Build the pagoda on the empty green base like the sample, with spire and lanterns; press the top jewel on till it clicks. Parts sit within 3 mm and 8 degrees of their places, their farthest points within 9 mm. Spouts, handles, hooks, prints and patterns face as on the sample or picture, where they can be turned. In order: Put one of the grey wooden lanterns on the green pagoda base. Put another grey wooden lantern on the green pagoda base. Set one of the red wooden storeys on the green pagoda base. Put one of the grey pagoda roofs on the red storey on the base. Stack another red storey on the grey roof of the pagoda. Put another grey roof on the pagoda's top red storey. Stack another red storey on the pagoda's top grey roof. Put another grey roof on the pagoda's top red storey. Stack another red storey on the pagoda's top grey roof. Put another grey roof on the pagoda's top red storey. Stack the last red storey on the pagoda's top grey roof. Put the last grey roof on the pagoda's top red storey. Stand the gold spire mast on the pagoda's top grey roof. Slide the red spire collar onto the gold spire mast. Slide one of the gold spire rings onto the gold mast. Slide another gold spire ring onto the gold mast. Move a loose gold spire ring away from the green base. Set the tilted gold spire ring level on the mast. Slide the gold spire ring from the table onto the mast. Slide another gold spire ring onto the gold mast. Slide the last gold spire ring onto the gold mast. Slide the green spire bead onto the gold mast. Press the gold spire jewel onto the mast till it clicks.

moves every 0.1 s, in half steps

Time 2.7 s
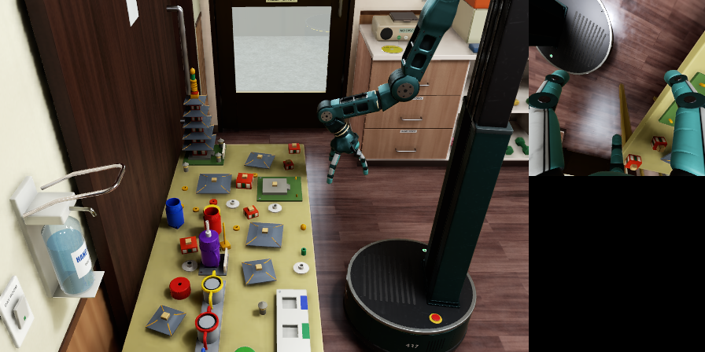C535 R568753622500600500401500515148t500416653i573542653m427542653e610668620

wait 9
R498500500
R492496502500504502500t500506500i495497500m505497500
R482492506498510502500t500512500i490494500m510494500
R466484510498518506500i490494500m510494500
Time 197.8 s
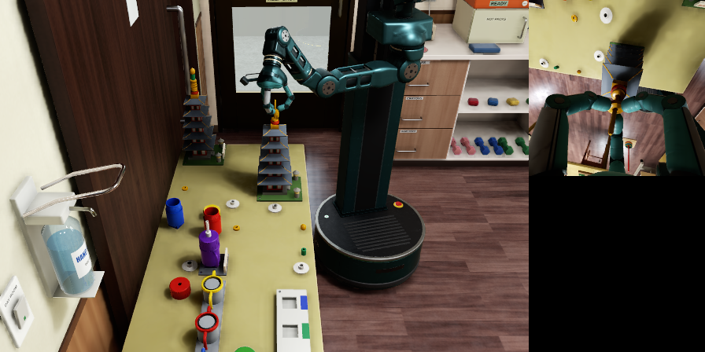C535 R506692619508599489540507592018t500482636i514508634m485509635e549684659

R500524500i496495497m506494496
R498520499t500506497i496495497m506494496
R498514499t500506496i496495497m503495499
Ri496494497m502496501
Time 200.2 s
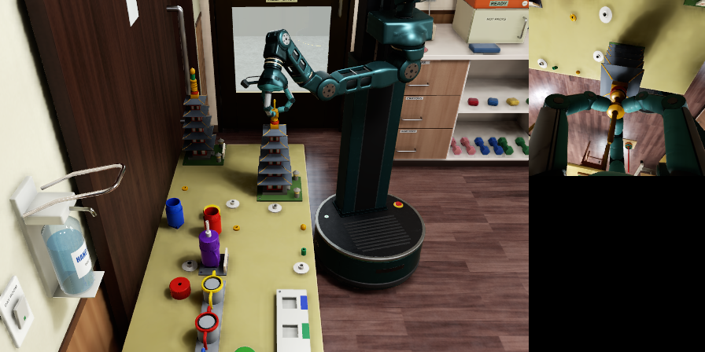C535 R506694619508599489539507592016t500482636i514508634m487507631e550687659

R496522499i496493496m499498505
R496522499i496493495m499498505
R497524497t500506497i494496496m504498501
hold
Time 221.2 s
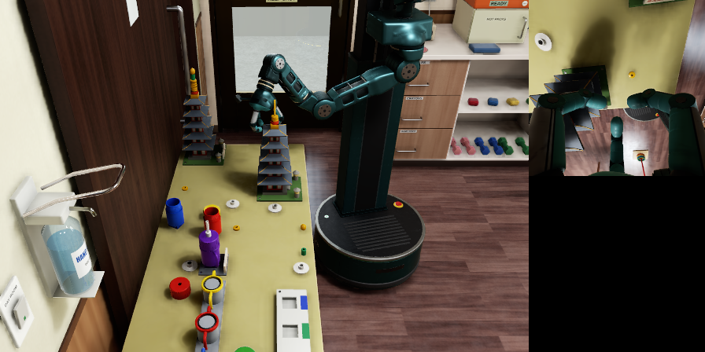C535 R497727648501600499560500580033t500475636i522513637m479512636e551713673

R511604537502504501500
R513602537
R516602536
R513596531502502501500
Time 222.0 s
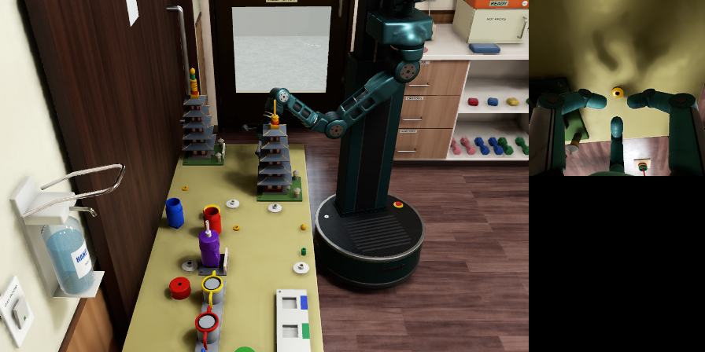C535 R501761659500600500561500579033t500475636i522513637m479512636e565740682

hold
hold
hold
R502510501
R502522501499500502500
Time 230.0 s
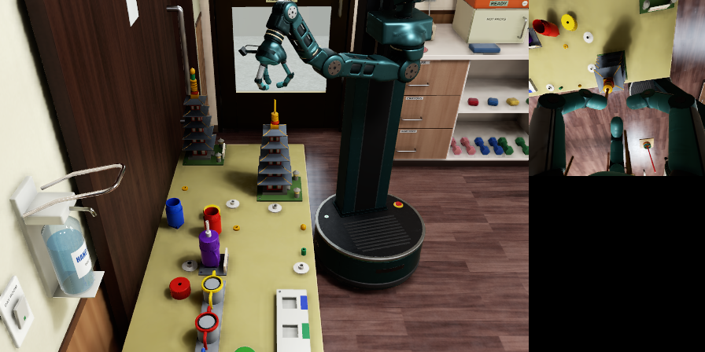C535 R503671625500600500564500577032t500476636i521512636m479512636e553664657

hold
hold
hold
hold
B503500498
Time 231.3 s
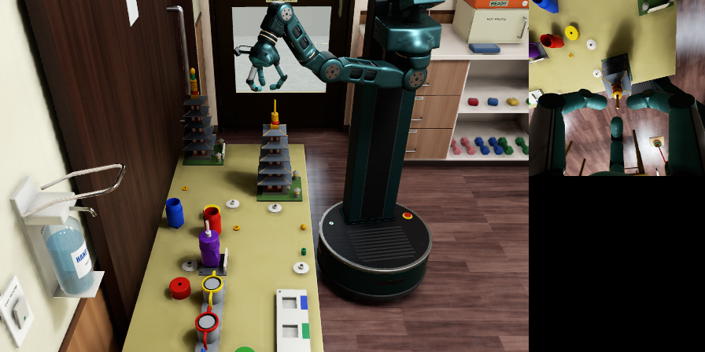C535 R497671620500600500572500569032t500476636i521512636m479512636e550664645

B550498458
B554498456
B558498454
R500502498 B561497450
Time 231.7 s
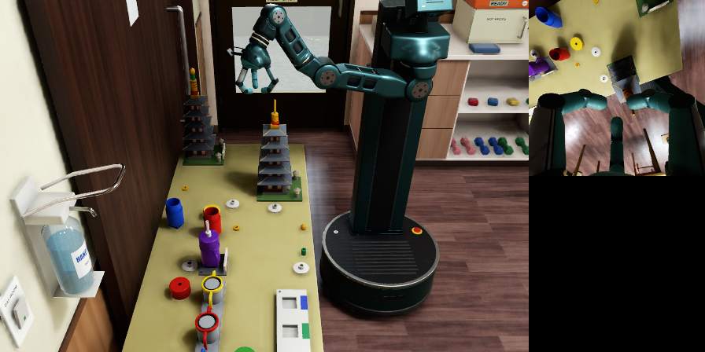C535 R490671614500600500581500559032t500476636i521512636m479512636e546664633

B565497447
B567496446
R498500500 B569496444
B571496443
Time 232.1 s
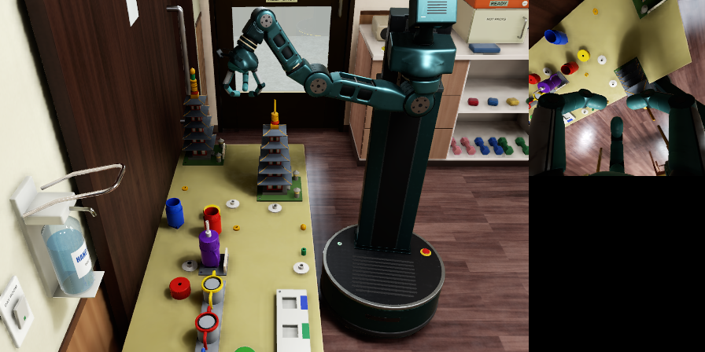C535 R480671610500600500589500545032t500476636i521512636m479512636e539664619

B573496443
B574496440
B574496440
B574495440
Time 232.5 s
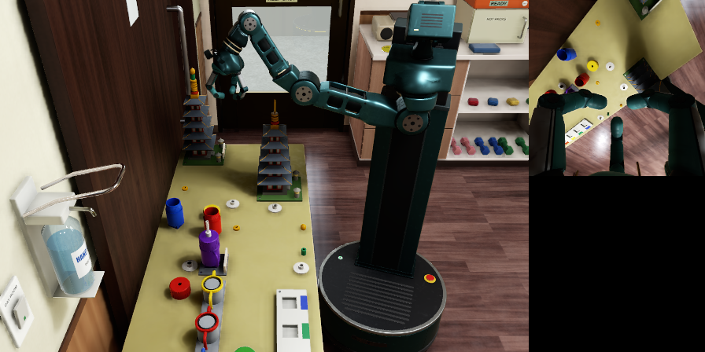C535 R469671605500600500596500528032t500476636i521512636m479512636e528664604

B574495440
B573496442
B572496444
B570496444
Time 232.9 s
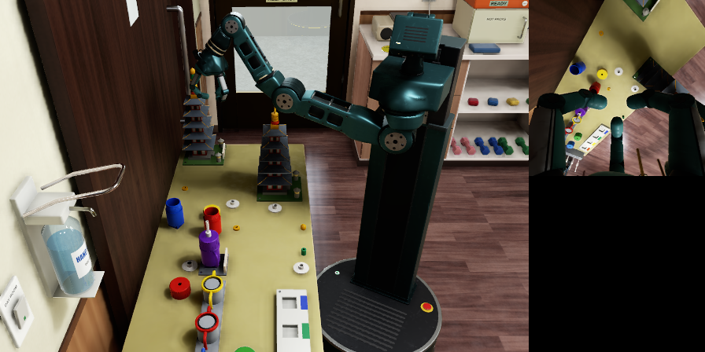C535 R456671604500600500599500510032t500476636i521512636m479512636e514664591

B568496445
B565496448
B562496450
B558497454
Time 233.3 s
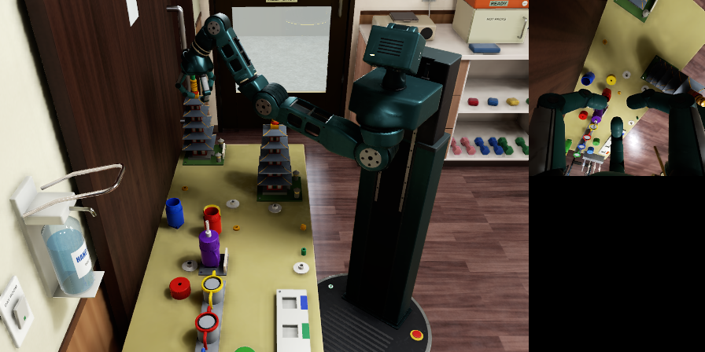C535 R446671604500600500600500494032t500476636i521512636m479512636e501664583

B555497458
B551497460
B547498463
R500500500 B542498469
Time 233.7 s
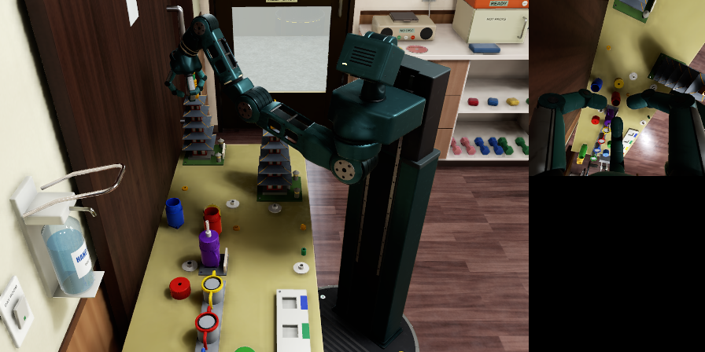C535 R437672606500600500598500481032t500476636i521512636m479512636e489664577

B537498472
B532499476
B526499483
R501500499 B521499487
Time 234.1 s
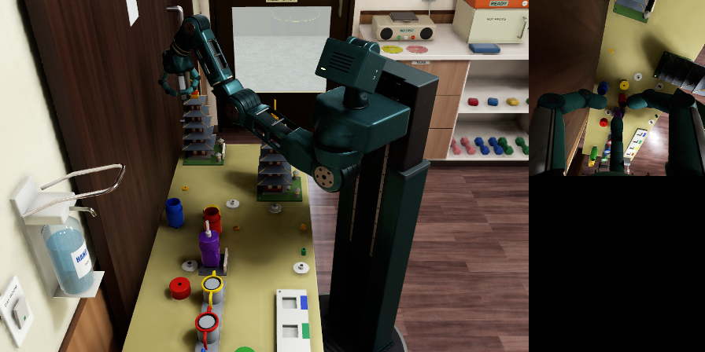C535 R431672607500600500596500473032t500476636i521512636m479512636e481664575

B515499490
R501498501 B510499494
R501498501
hold
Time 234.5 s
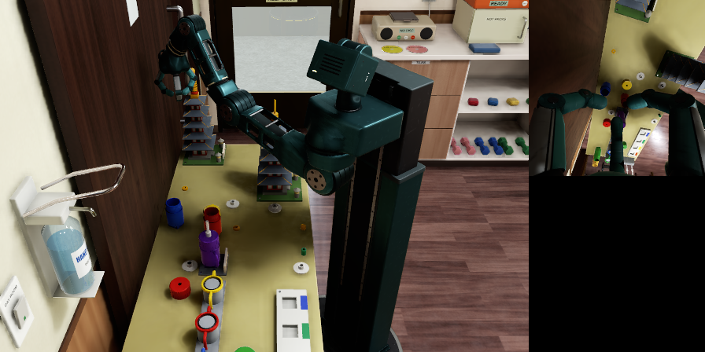C535 R429672607500600500596500471032t500476636i521512636m479512636e478664573

hold
hold
hold
hold
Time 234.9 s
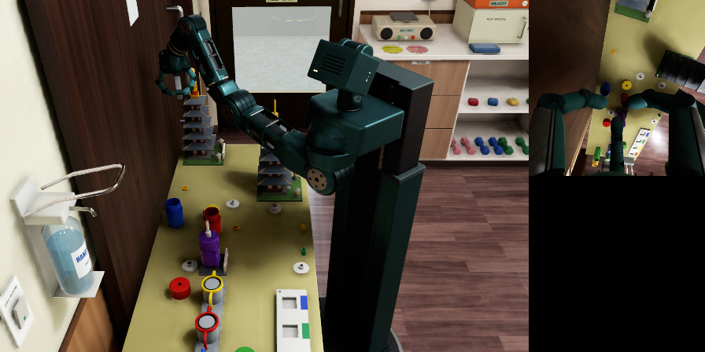C535 R429671607500600500596500471032t500476636i521512636m479512636e478664573

hold
hold
hold
hold
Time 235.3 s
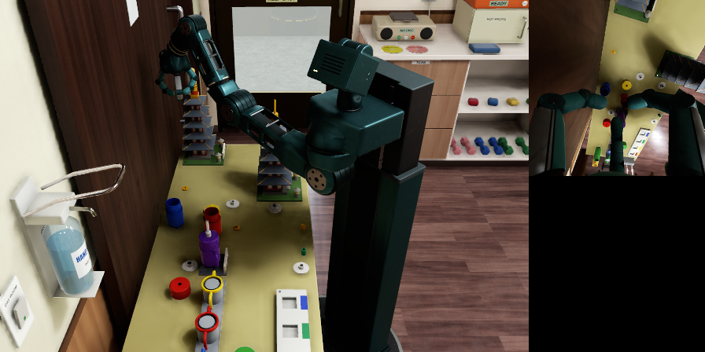C535 R430671607500600500596500471032t500476636i521512636m479512636e478664574

R499512501
R499528504
R496554507
R495574511
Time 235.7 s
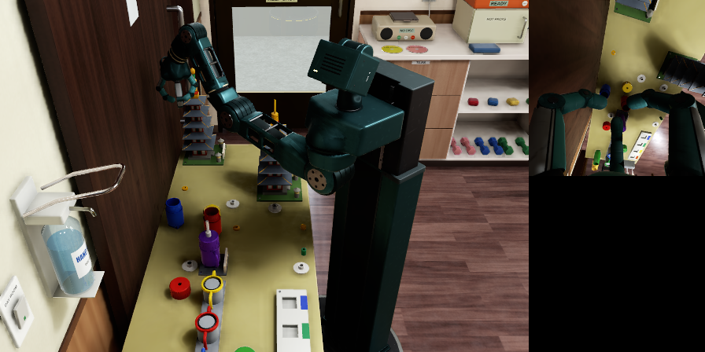C535 R429678608500600500596500471032t500476636i521512636m479512636e477670575

R493590513500502500500
R495598511500504500500
R497602511500504500500
R497602511500504500500
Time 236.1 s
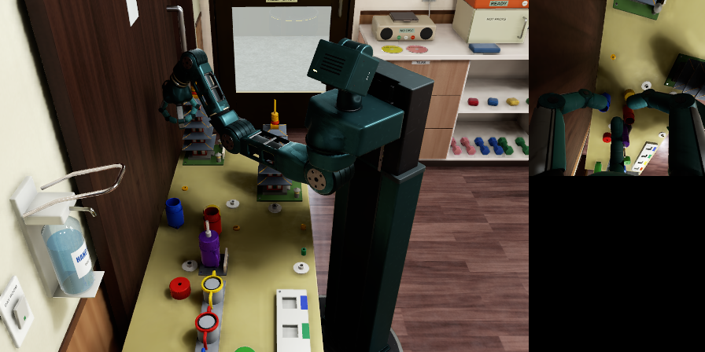C535 R428701611500600500595500468032t500476636i521512636m479512636e477689575

R497602511500506500500
R497600511500506500500
R497600511500506500500
R497602511500506500500
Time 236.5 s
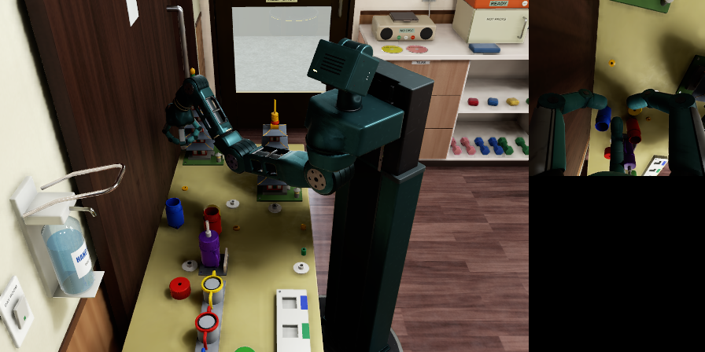C535 R427723614500600500593500464032t500476636i521512636m479512636e480706574

R497602511500508500500
R495602511
R489600514500504500500
R485598516501504501500
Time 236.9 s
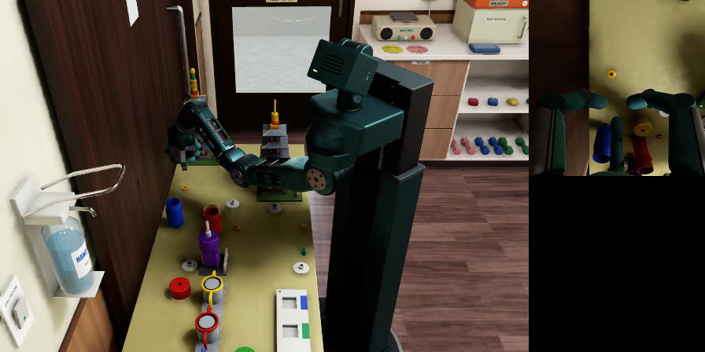C535 R425745617501600500592499460032t500476636i521512636m479512636e483718571

R482590516
R479578513501498501500
R486556509
R493536504
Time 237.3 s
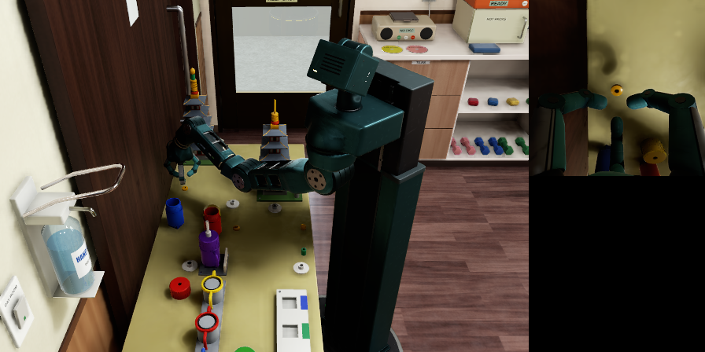C535 R422760619500600500592500461032t500476636i521512636m479512636e484722569

R499516501
R500504500
hold
hold
R500510500
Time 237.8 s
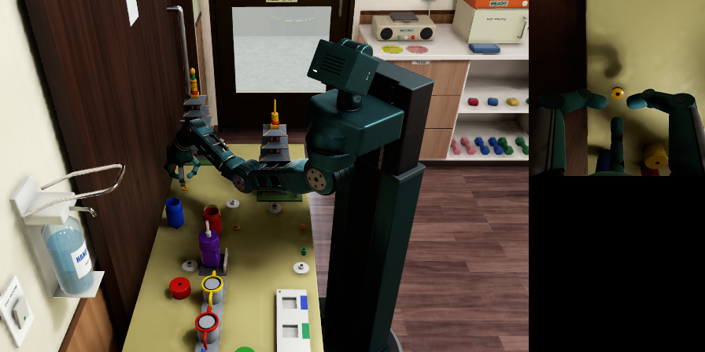C535 R422762619500600500592500461032t500476636i521512636m479512636e485722569

R501522501
R501532501
R501536501t500503500i498499500m502499500
R500534500t500505500i496498500m504498500
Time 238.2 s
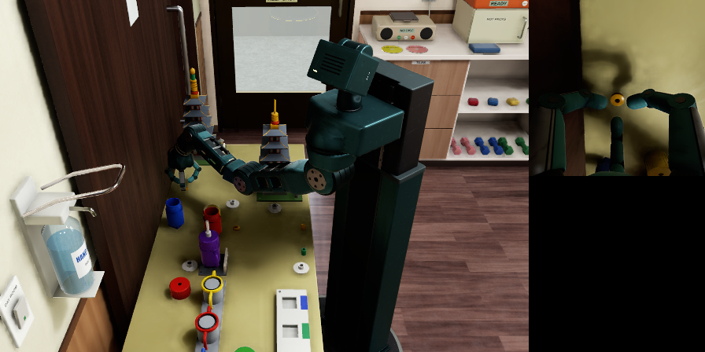C535 R422768620500600500592500461032t500476636i521512636m479512636e485724569

R500528500
R500520500500500500500t500504500i496498500m504498500
R500514500t500503501i496498500m504498500
R500506500i496498500m504498500
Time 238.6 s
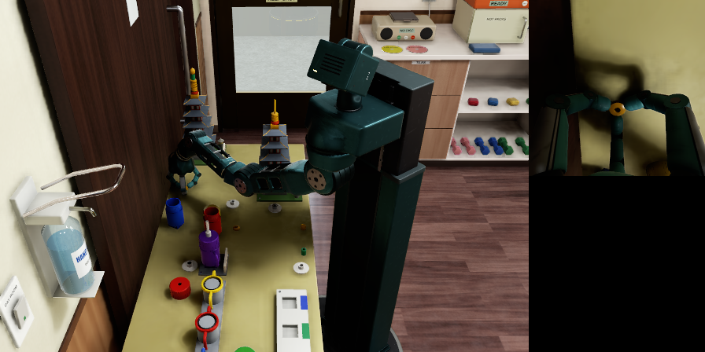C535 R422773620500600500592500461021t500482636i516509636m483510636e486725568

Rt500503500i496498500m504498500
Rt500500499i499499499m501499499
Rt500502497i496497496m504497496
Rt500504496i493496494m508496494
Rt500505497i492495495
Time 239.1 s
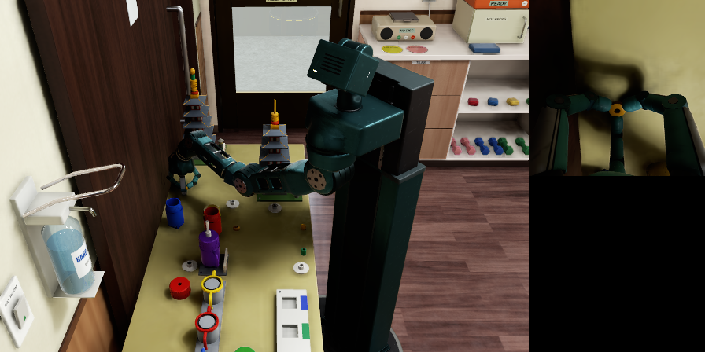C535 R422773620500600500592500461018t500483635i515509635m485509635e486725568

hold
Ri493496496
hold
hold
Ri493496495
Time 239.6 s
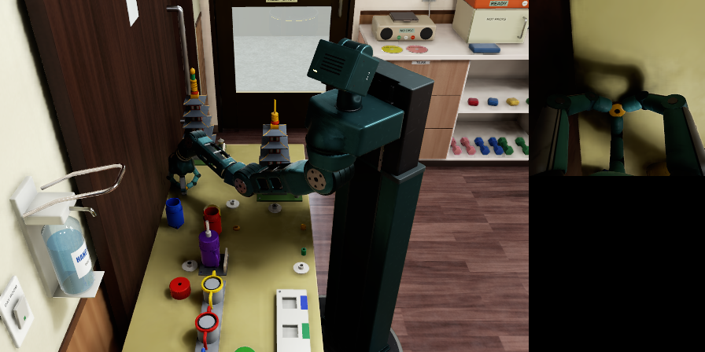C535 R422773620500600500592500461018t500483635i515508636m485509635e486725568

R500494500e500492500
R500486500e500484500
R500478500e500478500
R501472499e500472500
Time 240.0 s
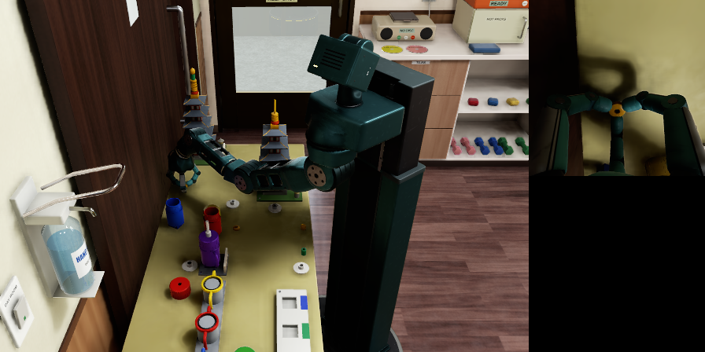C535 R422769620500600500592500461018t500483635i515508635m485509635e486722568

R500464500e500464500
R500460500e500458500
R500454500e499456501
R501448499e499456501
